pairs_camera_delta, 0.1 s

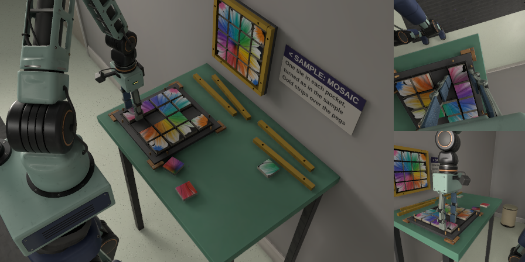R -210 -74 1382, 0 65 76, -59 -61 52, 54. Base. Camera 1035, 0 -66 -75

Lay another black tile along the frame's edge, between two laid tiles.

position x=+5 y=-3 z=-15 | base forward=+0 left=+0 turn_left=+0.0
